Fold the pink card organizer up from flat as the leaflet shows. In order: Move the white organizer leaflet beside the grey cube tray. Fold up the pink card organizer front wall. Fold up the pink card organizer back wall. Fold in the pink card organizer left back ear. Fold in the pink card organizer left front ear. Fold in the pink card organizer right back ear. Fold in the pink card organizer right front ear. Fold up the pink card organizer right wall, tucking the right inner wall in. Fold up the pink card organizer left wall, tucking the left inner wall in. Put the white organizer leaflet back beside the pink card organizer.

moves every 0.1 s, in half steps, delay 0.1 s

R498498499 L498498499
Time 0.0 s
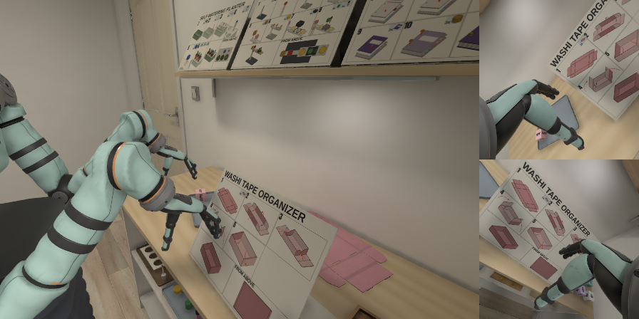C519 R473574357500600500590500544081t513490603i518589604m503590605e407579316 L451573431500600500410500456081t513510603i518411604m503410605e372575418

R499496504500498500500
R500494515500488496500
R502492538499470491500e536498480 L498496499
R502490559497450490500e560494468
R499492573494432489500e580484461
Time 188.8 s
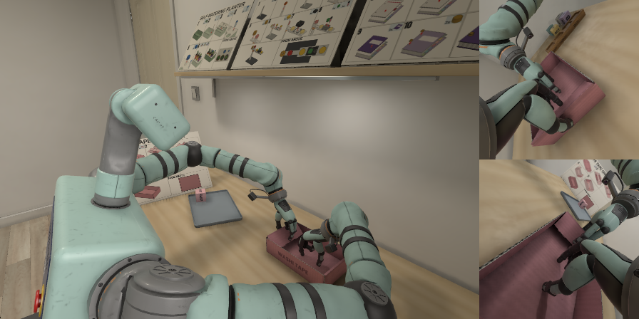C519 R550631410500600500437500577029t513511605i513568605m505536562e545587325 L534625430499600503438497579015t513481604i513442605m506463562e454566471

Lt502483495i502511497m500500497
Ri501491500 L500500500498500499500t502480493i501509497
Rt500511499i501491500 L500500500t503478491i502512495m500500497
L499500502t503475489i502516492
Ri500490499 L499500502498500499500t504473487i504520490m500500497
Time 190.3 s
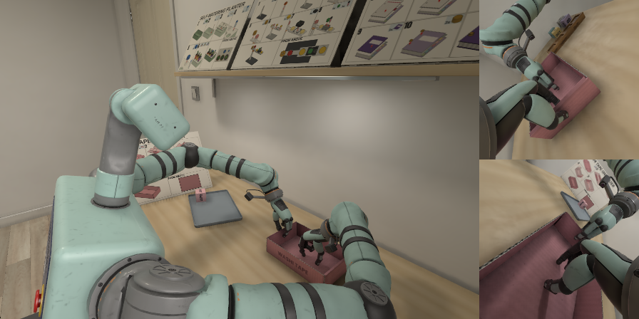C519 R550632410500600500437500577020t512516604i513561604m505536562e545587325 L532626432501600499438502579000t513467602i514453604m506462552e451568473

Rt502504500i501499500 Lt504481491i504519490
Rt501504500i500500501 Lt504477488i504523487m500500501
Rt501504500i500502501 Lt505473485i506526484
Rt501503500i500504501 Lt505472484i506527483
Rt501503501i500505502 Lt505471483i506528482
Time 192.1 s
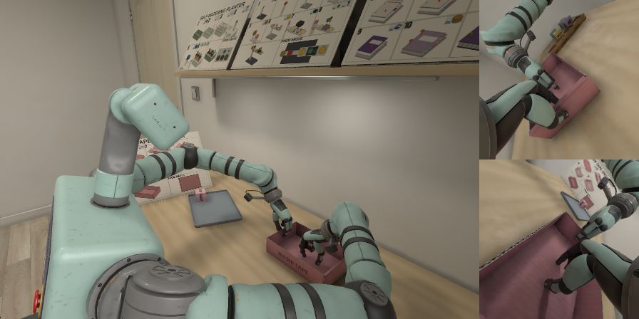C519 R550631410500600501437500577021t512516604i513562605m505536562e545587324 L532626433503600497438505578000t513466602i514454603m506462553e450569474

Rt501493501i499517500 L501530498503500504500t503490496i502510496
Rt502494501i500507500 L502534501506500506500t501490496
Ri501491501 L502536501506500506500t501491497i501508497
Ri501486501 L500538500503500506500i501507497
Rt503495501i501484500 L500538500503500506500t501490497
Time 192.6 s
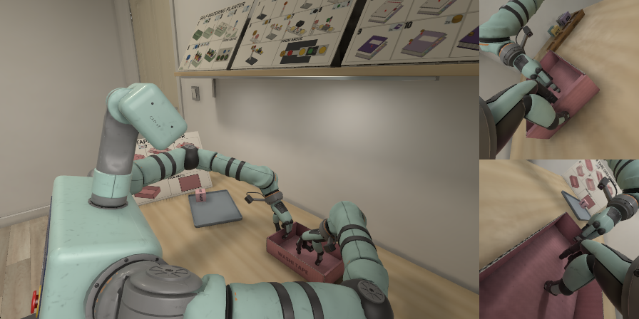C519 R550632410501600500436501577032t511514604i512579605m505536562e545587325 L533628432502600500438502578000t514469603i514455603m506462550e452570473

Ri501483500 L499534502t501490497
Rt504496501i502483499 L498534504503500504500
Ri502485499 L498534504i501504499
Ri502486499 L498534504500500504500
Rt505496501
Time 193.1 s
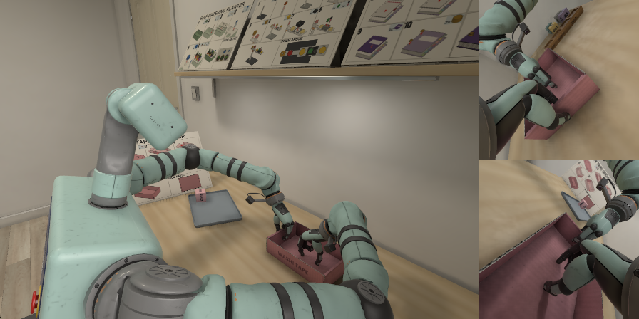C519 R550631410501600500436500577024t511513604i513563605m505536562e545587325 L533629432500600502438498578000t514471603i515457602m506462548e453569472

hold
Ri500497500
Rt505493501i500501501 L498532504t500493498i500503499m500500503
R506522494499504502500t506490501i500505501 L498526504497502501500t500498500i500501500m500500501
R507522495t506490500i500507500 L497518505496502500500t500501500i500499500
Rt506488500i499508501 L495510504496500500500t500501500i500498500m500500501e492504507
Rt506486500i499509501 L495502504t500501499i500497500e495496504
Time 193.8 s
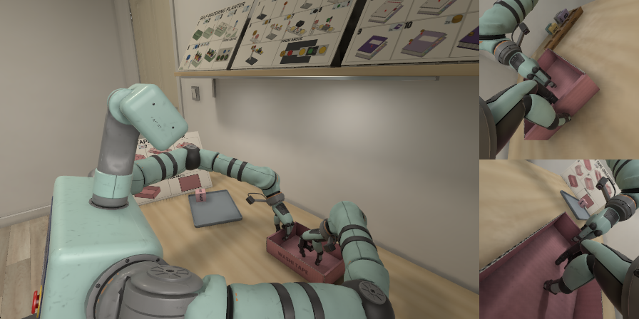C519 R550631410501600500437501578022t512514605i514561605m505536562e545587325 L533629432500600501438499579001t513473604i515456603m506462548e453569472

Rt505485500i498510501 L498492504t500502499i500497500
R501522494500502500500t504486499i498511500 L498476504t500506500i499492501m500502503
R501520494i497512500 L499446502t500512501i499484502m500501507
R502502496t501493499i497514500 L489426503500492500500t500517501i499479502m500501506
R501440498t499497500i497514500 L451438523500466500500t500514501i499483502m500500508
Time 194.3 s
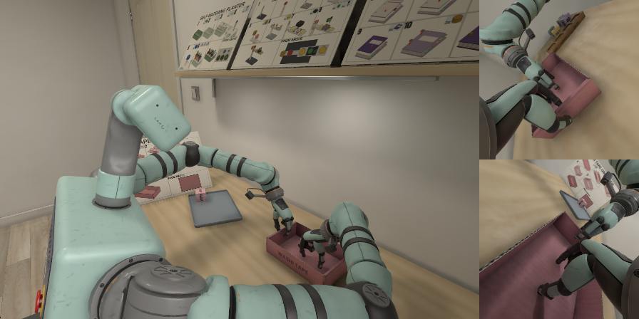C519 R550632410500600500438500578035t517503604i514564605m505536562e545587324 L533622433500600501438500579011t513479604i514446604m506464552e452565473

R504380489500508500500t496506501i498511500 L413454543500440500500i499490500m499500507e398418540
R516378442500538500500t496509500i501497500 L390458547498428499500i499495500
R532406395498566499500t497508500i502493500 L386460545497426501500m500500503
R546422375500578500500e488432359 L392462544499426502500
R545436383501574503500 L395466545499426502500
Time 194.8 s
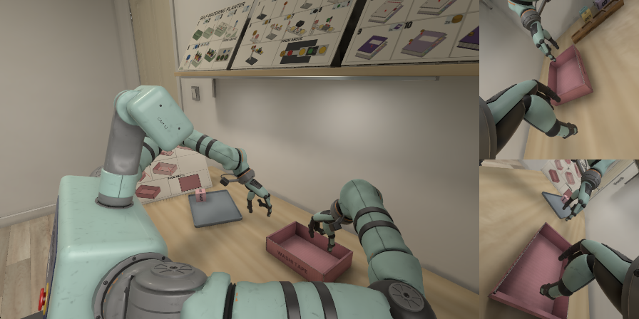C519 R555608398501600500461501592035t513507604i512573605m505536562e548573307 L511609443501600500407501537034t513493605i513428605m505464561e424544481

R526464432499544502500 L395466550498426504500
R508490481 L403470547498432504500
L444484531501460503500
R499502502499500502500 L483496511501486503500
hold
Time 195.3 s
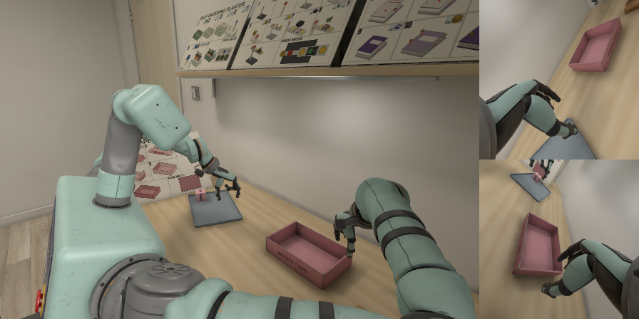C519 R561599383501600500495500600032t513509604i513570605m505536562e544563290 L487600454501600500402501479034t513493605i512428605m506464562e397540480

hold
L498500499
hold
R498500499
R498502499
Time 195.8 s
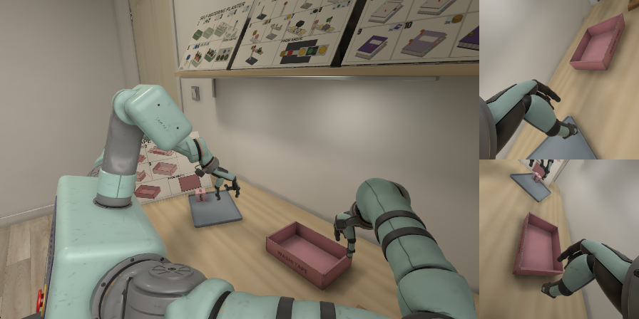C519 R561599383500600500495500600032t513509604i513570605m505536562e544563290 L487600454500600500403500477034t513493605i512428605m506464562e397540480

hold
R498500499
hold
hold
R498494499 L498494499
R498484499e500496504 L496484498e502494501
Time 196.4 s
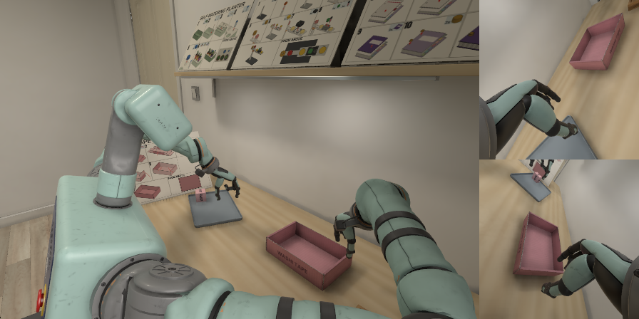C519 R561600383500600500495500600032t513509604i513570605m505536562e544564290 L487601454500600500403500477034t513493605i512428605m506464562e397540480

R496472498501500498500e495488504 L496474498501500498500e502484501
R495462497e493476505 L496464498e501472498
R495458497e491470509 L495456497e502466496
R498452499e490466510 L496450498e503460495
R500444500e490460510 L500444500e501454494
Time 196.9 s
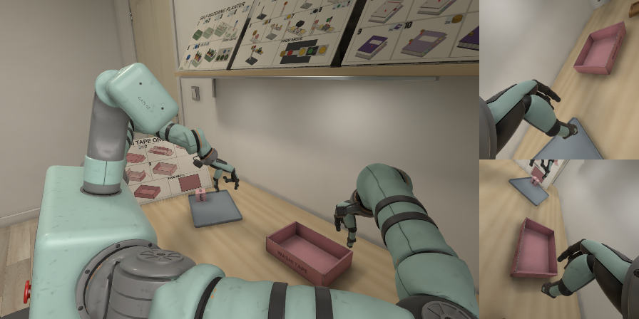C519 R561590382501600500495500600032t513509604i513570605m505536562e542558290 L486591454501600500403501477034t513493605i512428605m506464562e396535479

R498452499e491464509 L498452499e503460495
R498460499501500498500e491468509 L499460497e503464495
R500462500e489468508 L498464499503500499500e503466495
R498460499e491466509 L498460499e503464495
R498460499e491466509 L498460499500500500500e503464495
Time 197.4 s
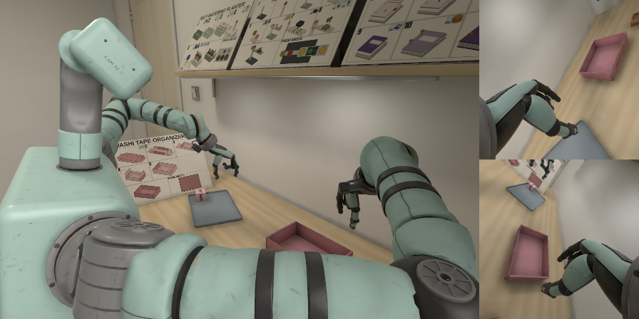C519 R561578383501600501494499600032t513509604i513570605m505536562e539547291 L486579454501600501403501477034t513493605i512428605m506464562e395524477

R496464498e491470509 L498462499e502466496
R498460499e490466510 L500460500e502464496
R498456499e490462510 L498456499e503462495
R499458497e490462510 L498458499e503462495
R498460499e490464510 L498460499e503464495
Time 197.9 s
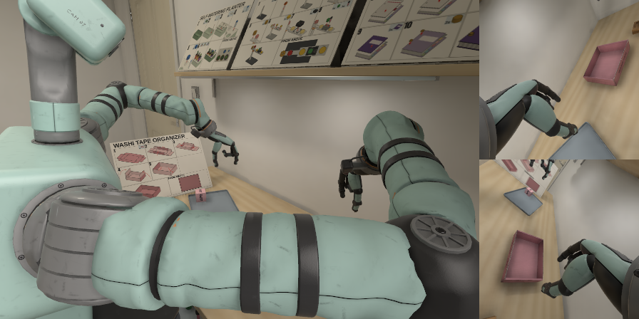C519 R561567382501600501494499600032t513509604i513570605m505536562e536537293 L486568454501600501403501477034t513493605i512428605m506464562e394513476

R500458500e492464511 L498458499e503462495
R498458499e492464511 L499458497e503466495
R498458499e492464511 L498458499e502466496
R498458499500500500500e492462511 L498456499e502464496
R498458499e492462511 L498456499e502464496
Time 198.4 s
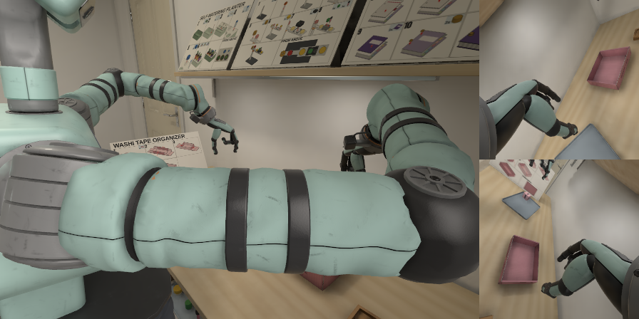C519 R561556383501600501494500600032t513509604i513570605m505536562e533526294 L486557454501600501403501477034t513493605i512428605m506464562e394503474

R498456499500500500500e492464511 L498456499e502466496
R499456497e492464511 L500458500e504466497
R498458499e492464511 L500458500499500502500e504466497
R500462500e492466511 L498460499e504468497
R498468499499500502500e492468511 L498468499e503472499
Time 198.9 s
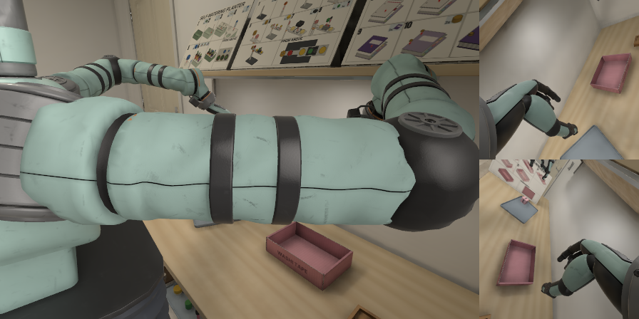C519 R561545383501600500494500600032t513509604i513570605m505536562e531516296 L486546454500600500403500477034t513493605i512428605m506464562e394492473

R498478499e494480511 L498476499
R498488499e498494508 L498488499
Re500504504 Le504510502
hold
hold
